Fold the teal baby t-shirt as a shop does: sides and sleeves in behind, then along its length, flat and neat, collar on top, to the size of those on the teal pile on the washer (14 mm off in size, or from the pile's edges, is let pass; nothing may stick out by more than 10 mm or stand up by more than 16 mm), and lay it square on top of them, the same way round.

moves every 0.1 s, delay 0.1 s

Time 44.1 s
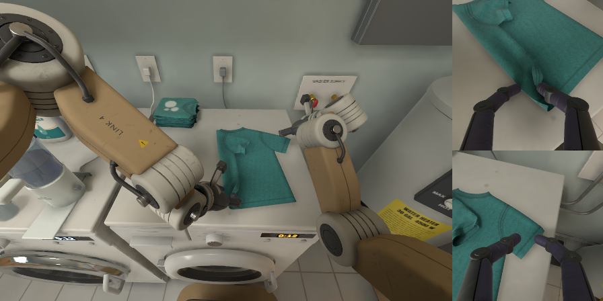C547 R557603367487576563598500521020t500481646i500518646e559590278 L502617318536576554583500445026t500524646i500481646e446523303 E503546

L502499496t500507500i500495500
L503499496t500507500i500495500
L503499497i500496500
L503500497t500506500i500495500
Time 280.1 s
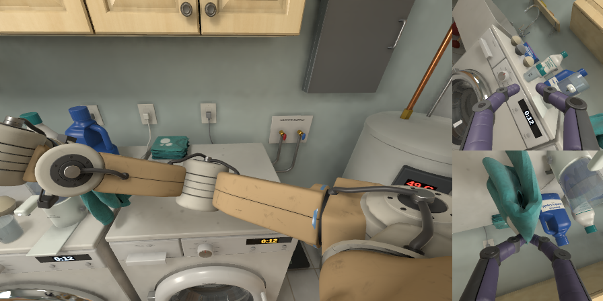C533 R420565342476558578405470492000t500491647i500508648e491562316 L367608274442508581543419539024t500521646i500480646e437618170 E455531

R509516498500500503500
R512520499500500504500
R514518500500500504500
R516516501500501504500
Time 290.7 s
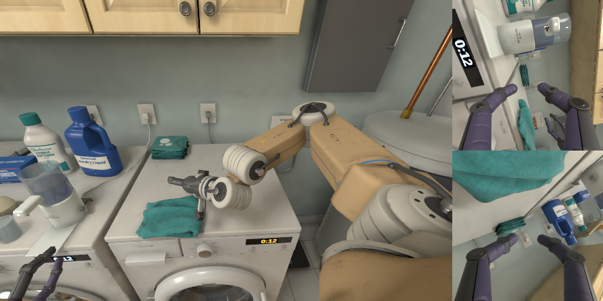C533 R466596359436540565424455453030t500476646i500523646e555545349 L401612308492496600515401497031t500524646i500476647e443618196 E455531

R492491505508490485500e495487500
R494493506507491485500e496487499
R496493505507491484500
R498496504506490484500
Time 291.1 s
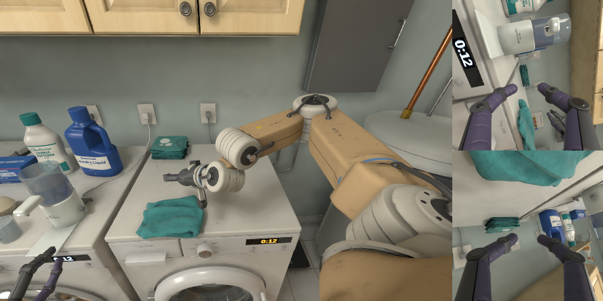C533 R463593362436548561424477439030t500476646i500523646e553541349 L401612308492496600515401497031t500524646i500476647e443618196 E455531

R499500502504490485500t500499500i500501500
R500505499502491485500
R500507497501491486500
R499509496500490487500
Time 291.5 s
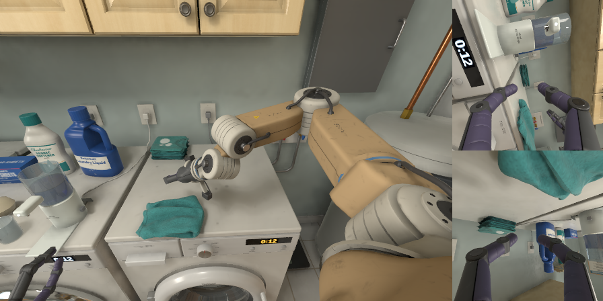C533 R463595363440560554432498427032t500475646i500524647e552537349 L401612308492496600515401497031t500524646i500476647e443618196 E455531

R497508496499490488500
R496507496499489488500
R495505496500489488500
R494504496500489489500
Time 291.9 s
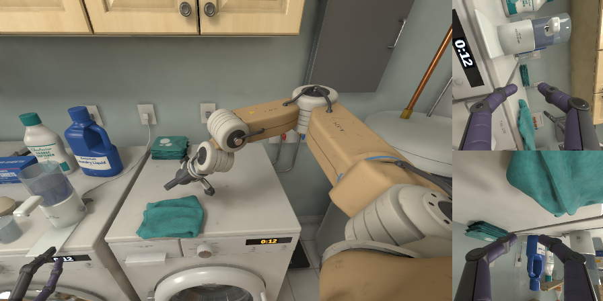C533 R462599362443569545443507418032t500475646i500524647e551536349 L401612308492496600515401497031t500524646i500476647e443618196 E455531

R493502496500488490500
R492502497500488491500
R492501497500488491500
R491500497500487491500
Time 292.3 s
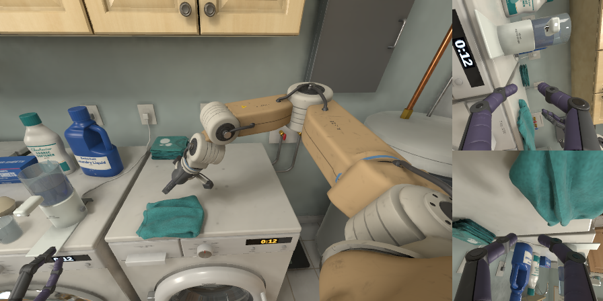C533 R458601360448578534461514409032t500475646i500524647e546534348 L401612307492496600515401497031t500524646i500476647e443618196 E455531

R489499497500487492500t500499500i500501500
R488499496500486493500e485494497
R488499496500487494500
R488500495500487494500
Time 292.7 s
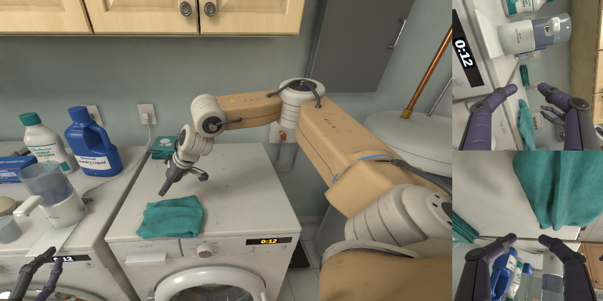C533 R454602360450583525479517404034t500475646i500525647e542532347 L401612307492496600515401497031t500524646i500476647e443617196 E455531

R487500494500486494500
R488501494499486495500
R488501494499486496500
R493501495499491498500
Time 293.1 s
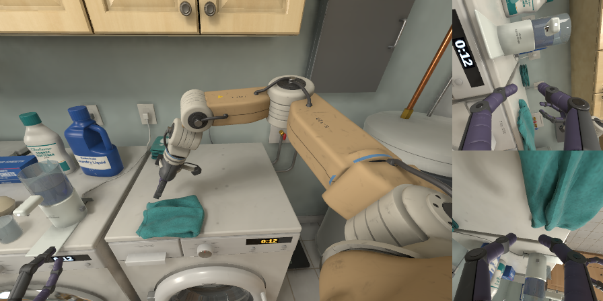C533 R449602358453587515500517401034t500474646i500525647e536531346 L401612307492496600515401497031t500524646i500476647e443618196 E455531

hold
hold
hold
R500498499
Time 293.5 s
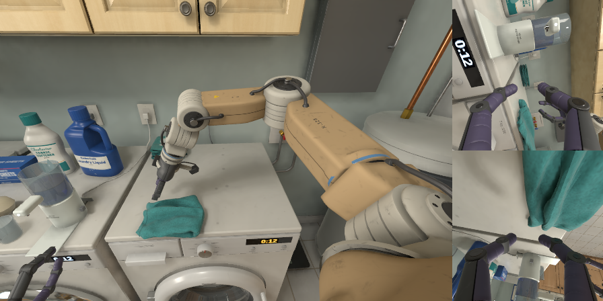C533 R448603357453588511506516401034t500474646i500525647e534531346 L401611307492496600515401497031t500524646i500476647e443618196 E455531

R499498499 B499499500
R497499499 B498498500
R495499498 B497496500
R493498498 B495494499
R490498498 B494493499
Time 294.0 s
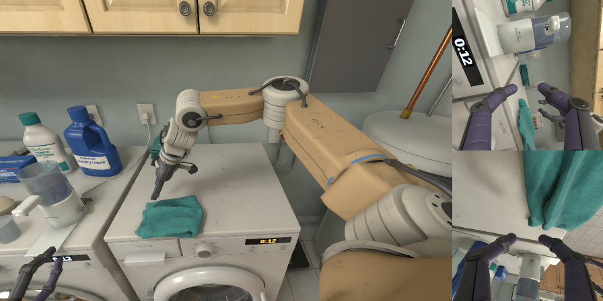C533 R446603357453588512506516401034t500474646i500525647e533531346 L401612307492495600515401497031t500524646i500476647e444618196 E455531

R489498498 B493492499
R487499497 B491490500
R486498497 B490489500
R485498497 B490489499
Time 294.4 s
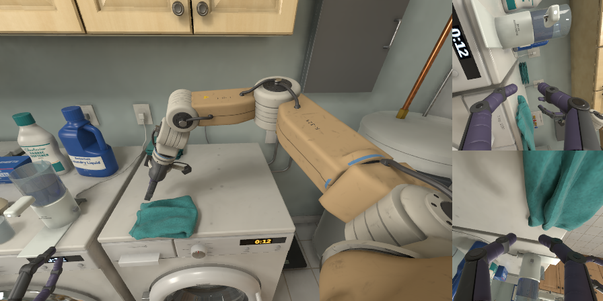C533 R442603356453588511506516401034t500474646i500525647e528531344 L401612307492496600515401497031t500524646i500476647e444618196 E455531

R485498498 B490488499
R483499497 B489488499
R483499497 B489487499
R484498497 B489487499
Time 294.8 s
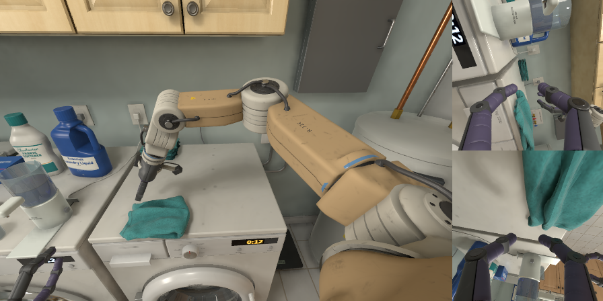C533 R435603356453588511506516401034t500474646i500525647e521531341 L401612307492496600515401497031t500524646i500476647e444618196 E455531

R484498497 B490488499
R486499497 B490489499
R485499497 B490489499
R488498498501499500500 B492490500
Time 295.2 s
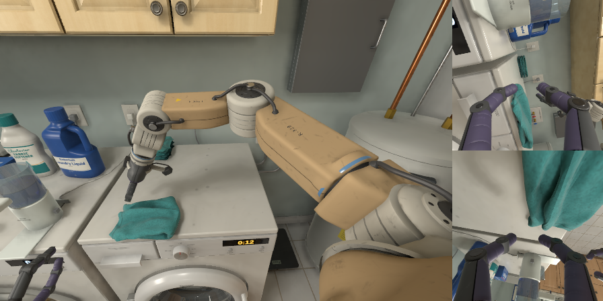C533 R427603355453588511506516401034t500474646i500525647e513532337 L401612307492496600514401497031t500524646i500476647e444618196 E455531

R489498498 B493492500
R491499498500500500500 B494493499
R494498497 B495495499
R496498498 B496496500
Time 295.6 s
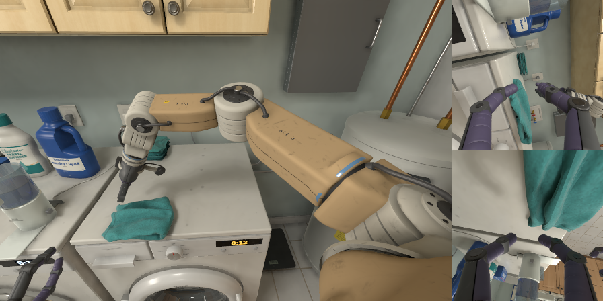C533 R423603355453588511507516402034t500474646i500525647e509532335 L401612307492496600515401497031t500524646i500476647e443618196 E455531

R498499499
R499499499
hold
hold
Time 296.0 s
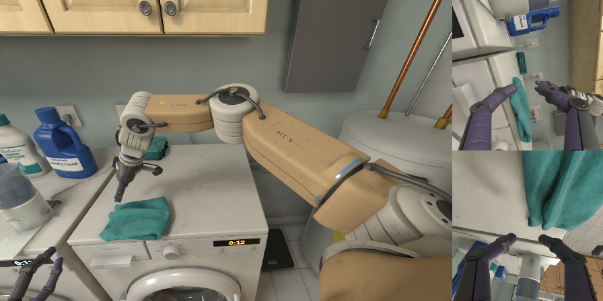C533 R421603355453588511506516401034t500474646i500525647e507533333 L401612307492496600515401497031t500524646i500476647e443618196 E455531

hold
hold
R499502499t500501500i500499500 L506501499499503503500e498499503
R498505499 L511503500497505506500e498499505
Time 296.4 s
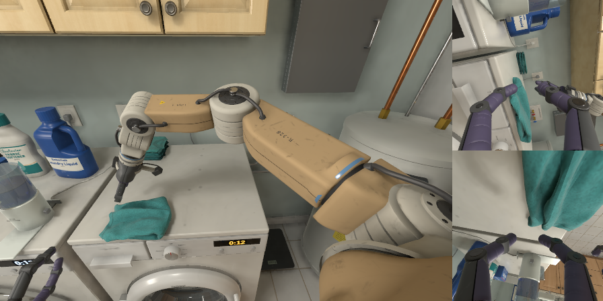C533 R421603355453588511506516401034t500474646i500525647e507533333 L401612307492496600515401497031t500524646i500476647e444618196 E455531

R497507499 L513505502497506508500e495498504
R497507499t500501500i500499500 L513505504497507508500t500501500e490498503
R497507498 L513506505497507508500
R497507498t500501500i500499500 L513507506496507508500
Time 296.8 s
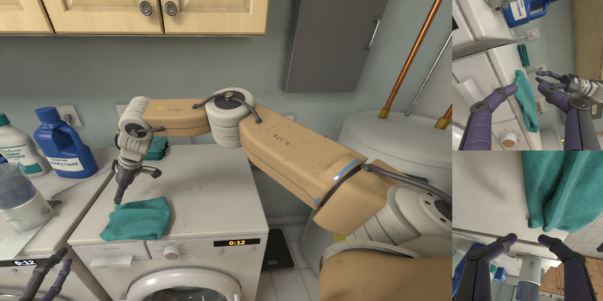C533 R420606355453588511506516401032t500476646i500524647e505535332 L406614308500499600524403499031t500524646i500476647e442617197 E455531

R497506499 L514507507496507508500
R497506499t500501500 L514508508496507507500
R497507499i500499500 L514509509497507508500
R497507499 L514510512497507508500
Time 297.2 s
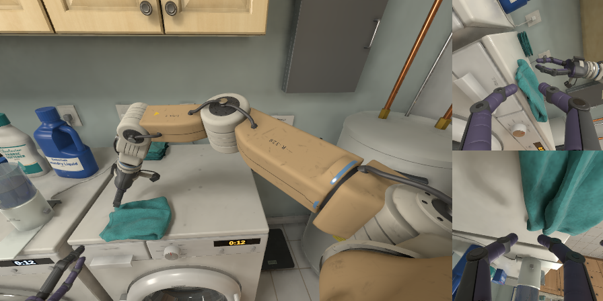C533 R418609355453588511506516401030t500477646i500523646e503537331 L412618312510505599535406501032t500525646i500476647e438616198 E455531

R497507499t500504499i500494499 L513511515496506508500
R498506499t500501500i500499500 L513511517496506507500
R500503499 L509507511498504504500
R501500499
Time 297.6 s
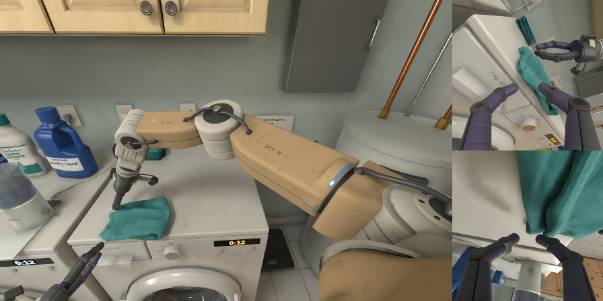C533 R416613355453588511506516401024t500479646i500520646e501540329 L417623318518511598545411502032t500525646i500476647e434614203 E455531

Rt500499500
hold
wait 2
R502499498
hold
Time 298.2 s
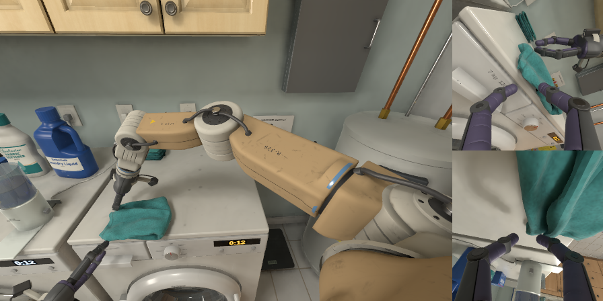C533 R416613355453588511506516401027t500478646i500521646e501540329 L418624319519512597546411501032t500525646i500476647e434614204 E455531

hold
hold
R502499499 L501498501499500501500
L501498503498500501500
R501499499499500501500 L501498505497500500500
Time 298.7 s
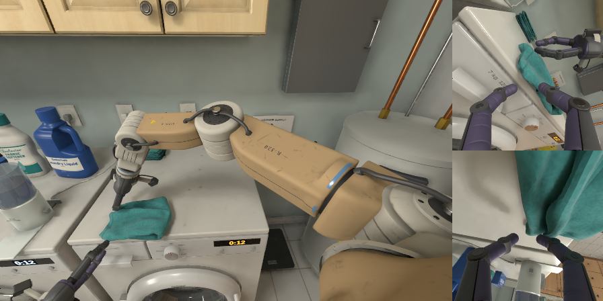C533 R416613355453588511506516401027t500478646i500521646e501540330 L418624319519513597547412502032t500525646i500476647e434614204 E455531

R501499500499499501500 L501499505497500500500
R501500500499499501500 L501498505497500500500
R501500499499499501500 L501497505496500500500
R501500499 L501497505496500501500
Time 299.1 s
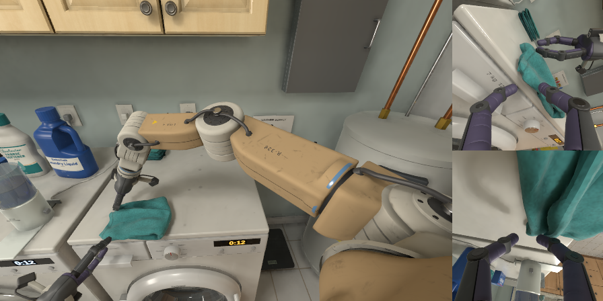C533 R416614355452587510507515401027t500478646i500521646e501541330 L418624322519517597547412506032t500525646i500476647e433613206 E455531

R501500499498500501500 L502498505496500501500
R501501499498499501500 L502498505495500500500
R501501500498499501500 L501497506494500500500
R501502499498499501500 L501496504495500501500
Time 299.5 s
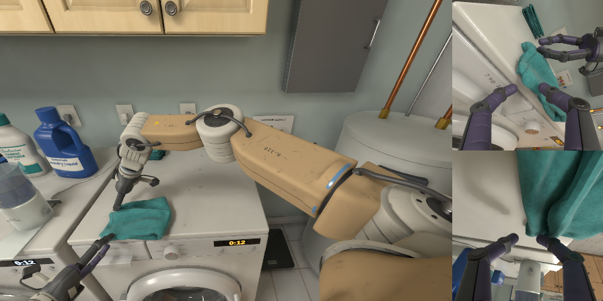C533 R416615356451587506508512401027t500478646i500521646e501542330 L419624325519525595547413513032t500525646i500476647e432611209 E455531

R501503499498499502500 L501495503t500499500
R501503499498499502500 L501494501
R501503499498499502500 L501493501
R500503499498499501500 L501493501
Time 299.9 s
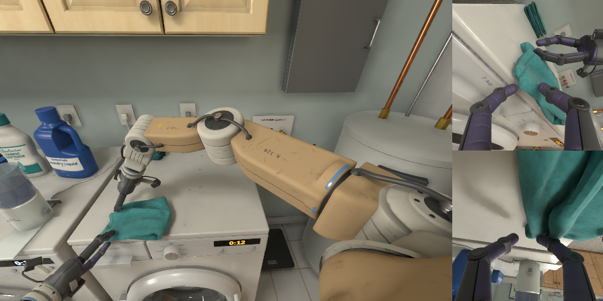C533 R415616356449586503509509401027t500478646i500521646e502544330 L419622326519527594548414515031t500524646i500476647e432610211 E455531

R501503499498499501500 L501493501
R501503498 L501493501i500501500
R501503498 L501493502t500496499i500507498
R501504498 L502494502t500493498i500512497
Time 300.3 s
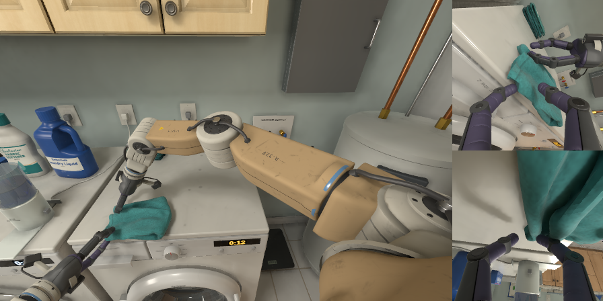C533 R415618356448585501510507401027t500478646i500521646e501545330 L419620327519527594548414515031t500524646i500476647e432610211 E455531

R501504498 L502495502t500499500i500500501
R501504498 L501496502i500496501
R501505498 L501497502
R501504498 L501498502
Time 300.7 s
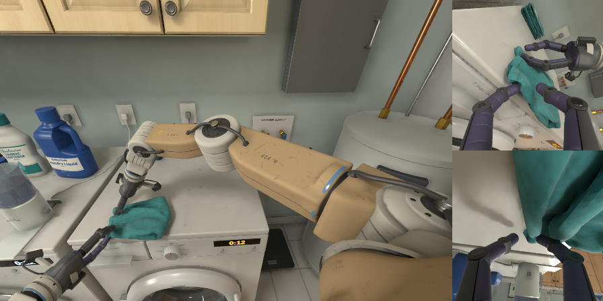C533 R415621356448585501510507401027t500478646i500521646e500547329 L419619328519527594548414515026t500522646i500479646e431609213 E455531

hold
hold
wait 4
R502498497
hold
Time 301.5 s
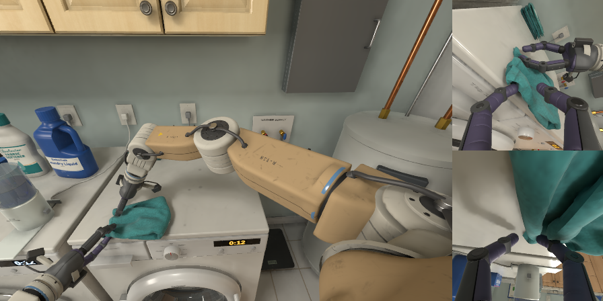C533 R415622356448585501510507401027t500478646i500521646e500548329 L419619329519527594548414515027t500522646i500478646e431609213 E455531

Ri500501501
hold
Rt500502500i500498500 L501498499499500500500
R502499498499500501500t500504499i500493498 L500498500495499500500t500497499i500505499
R502500497t500503500i500496500 L500498501490499500500t500497500i500503500
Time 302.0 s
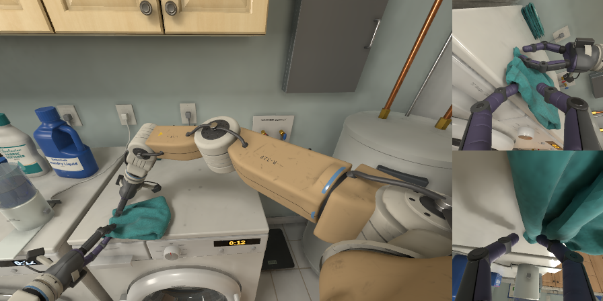C533 R415621356448585501510507401023t500480646i500520646e500548330 L419619329519529594548414517026t500521645i500479646e431608214 E455531

R502500497t500504499i500493498 L500498502486499500500t500496499i500506498
R502499496t500502501i500498501 L500499502486499500500t500499501i500501501e497487519
R502499496t500504499i500494498 L500500501490499501500t500498500i500503500
R502498496t500502501i500499501 L500500499t500492497i500512496
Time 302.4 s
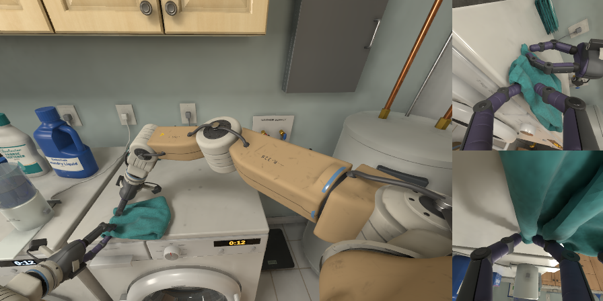C533 R415622355447585500510506401015t500483646i500515646e501548330 L419620329518544588548418532019t500518646i500482646e430605218 E455531

R502498496t500504499i500495499 L500500498t500499500i500501500
R502499496t500502500i500499501 L499500498t500494498i500509497
R502499496t500504500i500497501 L499501498t500488496i500516493
R502499496t500503501i500497501 Lt500484493i500523489
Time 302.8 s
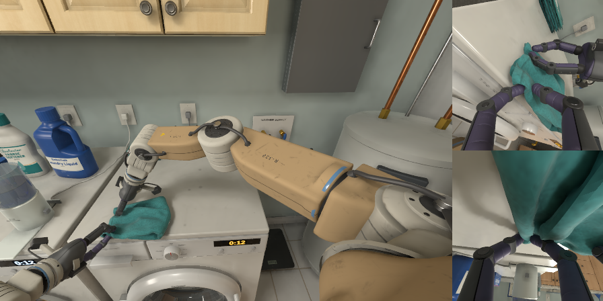C533 R415622354447585500510507401008t500487645i500511646e502548331 L419620329517546587548419534005t500512644i500490644e430605219 E455531

R502498496t500503501i500496501 L500501498t500486494
R502498496t500504500i500495500 L499500498i500519491
R502499496t500505500i500495500 L499500498t500486494
Rt500506500i500494500
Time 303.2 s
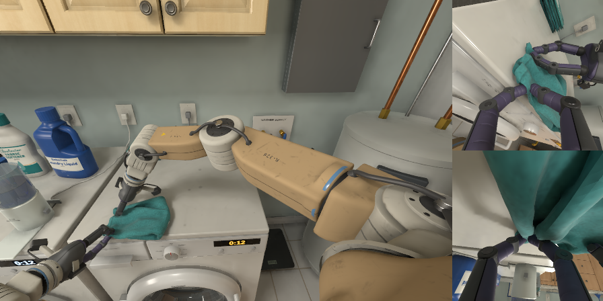C533 R415622353447585500510507401001t500490647i500507647e502548331 L418621329517546587548419534001t500510644i500493643e430605219 E455531

Rt500507499i500493499 L500499498t500485493i500520490
Rt500506497i500493497
R501499498t500515493i500481490
Rt500522489i500471483 Li500521489
Rt500524487i500468480
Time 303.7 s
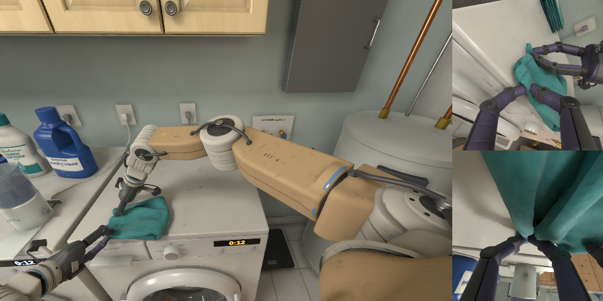C533 R415622353447585500510506401000t500491648i500507648e502548331 L418621329517546587548419534001t500510644i500493643e430605219 E455531

hold
hold
R503493499502497500500i500468481 L502496498502501501500
R504487500503494500500 L502493498504502503500
R504484501504493500500 L502491497505502504500
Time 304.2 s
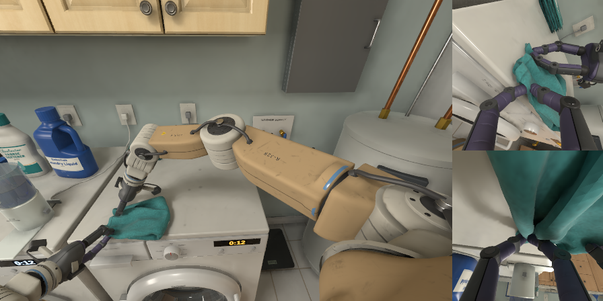C533 R416620353447585500514509401000t500491647i500507648e503546332 L418620329517544588550419531001t500510644i500493643e430605218 E455531

R504485500504493499500 L502490497506502504500
R504487501504494499500 L503490497506502504500
R504488502504494500500 L503491498505502504500
R504488502504494500500 L503490498504501505500
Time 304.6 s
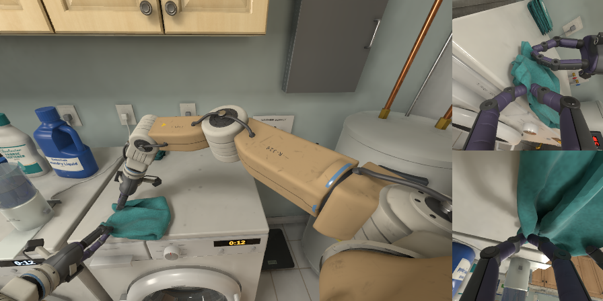C533 R416615354448586500522513403000t500491647i500507648e504543332 L419617328517539590555420524001t500510644i500493643e431606217 E455531

R504489502504493500500 L503490498504501505500
R503490503504493500500 L503489498505501505500
R503491503504494500500 L503489498505501505500
R503492503504494500500 L504489498505501505500
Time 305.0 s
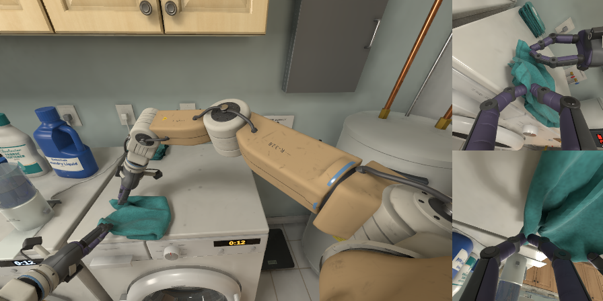C533 R417611356448585500532520407000t500491647i500507648e505539333 L420613328516534593562423518001t500510644i500493643e432608215 E455531

R503493503504494500500 L504490498504501504500
R503495502503496500500 L503493498503501503500
R502497500 L501496499t500484492
hold
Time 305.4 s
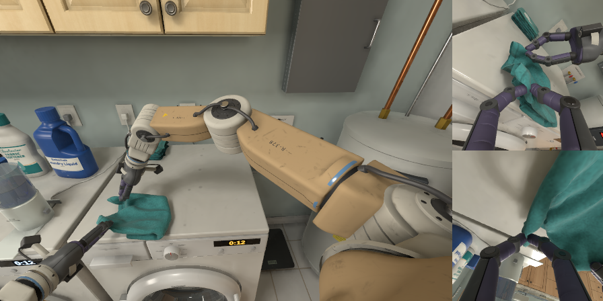C533 R418609357448585500538523410000t500491647i500507648e505538333 L421610328515531594565425514001t500510644i500493643e433609214 E455531

hold
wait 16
R504494501504495500500 L503494498500500504500
R507489503507491500500 L506490498501501508500
R510487504509489499500 L508487498502502510500
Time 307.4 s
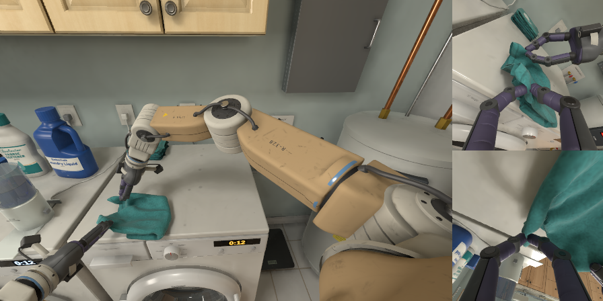C533 R419608358448586501541526413000t500491647i500507648e506536333 L422609327514531594568428514001t500510644i500493643e433609214 E455531

R510488505509489499500 L508488498502502509500
R509488505509489499500 L508488499502501509500
R509488504509489499500 L507489499501501509500
R510489503509490499500 L508489498502502510500
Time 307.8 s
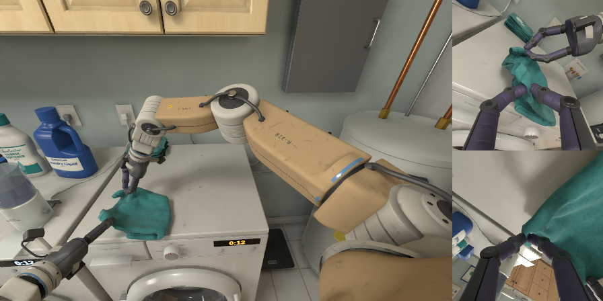C533 R422604361449586504555536424000t500491647i500507648e510532335 L425605327512531594577437510001t500510644i500493643e434609213 E455531

R510490502509490498500 L508490498502502510500
R510490502509489498500 L509491498501502509500
R509490502509489497500 L509491498501502509500
R510490502509490497500 L509491498501501510500
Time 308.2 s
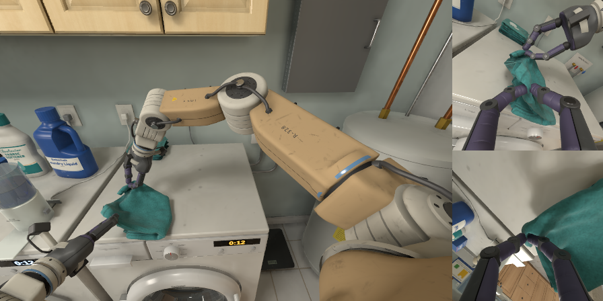C533 R425601362450586507565542437000t500491647i500507648e512528336 L428602327511530595584447507001t500510644i500493643e434609213 E455531

R510491501510490497500 L510491499501502510500
R511492502510490497500 L510492499501502509500
R510492501509490496500 L510492499501502509500
R510492501509490496500 L511493499501501510500
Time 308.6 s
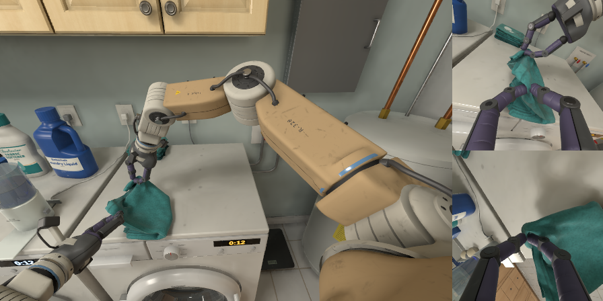C533 R429598364452587512575547453000t500491647i500506648e515524336 L431599327509530595591459505001t500510644i500493643e434609213 E455531

R511492500509490497500 L511492500501501510500
R512493500509490497500 L511493500501501509500
R511493500509490497500 L511493500501502509500
L507496499
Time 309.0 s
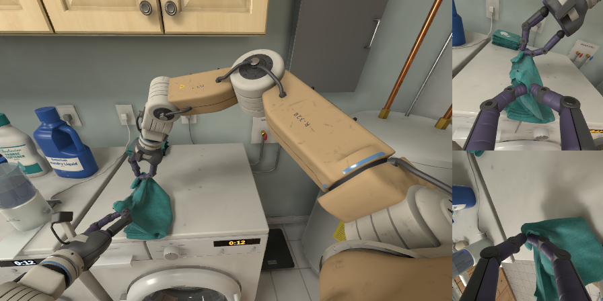C533 R434595365455588517584548474000t500491647i500506648e518518335 L436596327506530595596473502001t500510644i500493643e434609213 E455531

R502498499502498499500
hold
hold
R501498498
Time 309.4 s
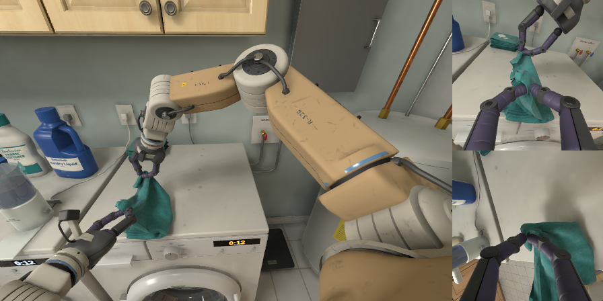C533 R435594365455588518585548478000t500491647i500506648e519518335 L437596327506530595597476501001t500510644i500493643e434609213 E455531

hold
hold
hold
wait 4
L500498499e490497500
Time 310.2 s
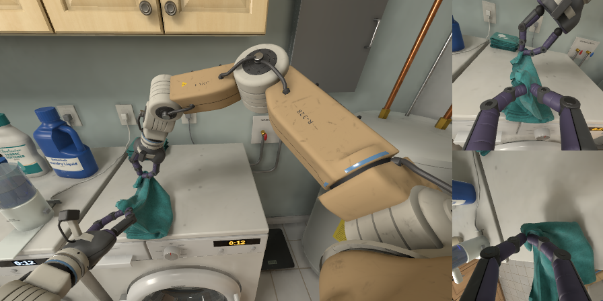C533 R435594365455588518585548478000t500491647i500506648e519518335 L437596327506530595597476501001t500510644i500493643e434609213 E455531

Le485496499
hold
hold
hold
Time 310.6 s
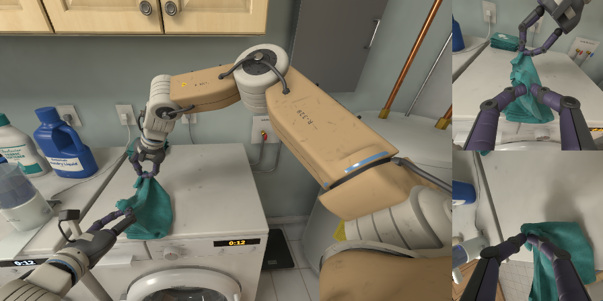C533 R435594365455588518585548478000t500491647i500506648e519518335 L437595328506530595597476501001t500510644i500493643e430609213 E455531

B499499500
B495494500
B487485500
B478475500
L505498499500500501500 B471466500
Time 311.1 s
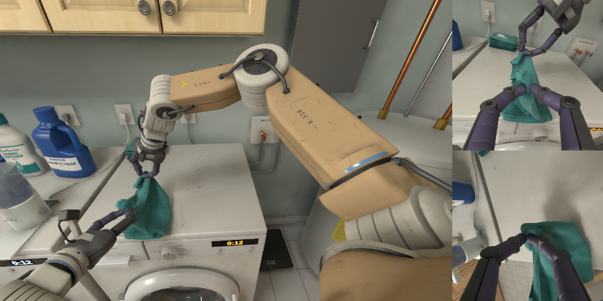C533 R436595365456588518585547478000t500491647i500506648e523517336 L438596327507530595597475501001t500510644i500493643e434609213 E455531

B468462500
B466460500
B467462500
B473469500
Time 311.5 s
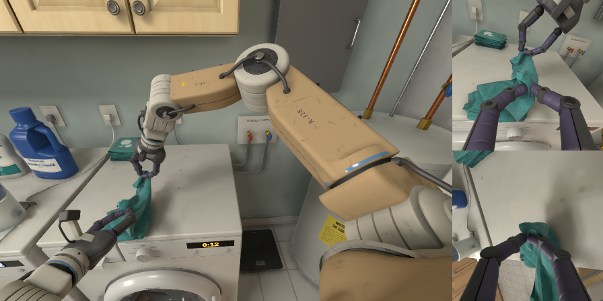C533 R436594365455588518585548478000t500491647i500506648e519518335 L438595327506530595597476501001t500510644i500493643e430609212 E455531

B480477500
B489487500
hold
hold
